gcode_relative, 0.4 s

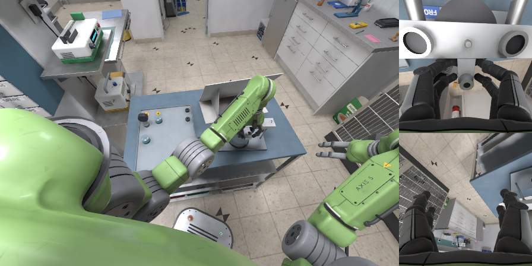R 493 -351 280, 41 -15 -90, 3 99 -15, 126, tips 18 -74 147, 18 74 147, -18 74 147, -18 -74 147. L 538 -24 169, 1 -9 -100, 43 -90 8, 33, tips 18 25 146, 18 -24 144, -18 -24 145, -18 27 147. Base. Head 23 57. Camera 98 26 765, 50 21 -84, 39 -92 0

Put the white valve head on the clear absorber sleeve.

T2 G91 G1 X-0.5 Y0.4 Z4.8 A0.0 B0.0 C0.0 S39.1
T2 M100 (thumb) 0.0 0.5 1.0
T2 M100 (index) 0.0 -1.3 1.1
T2 M100 (middle) 0.0 -1.0 1.0
T2 M100 (ring) 0.0 0.0 1.0
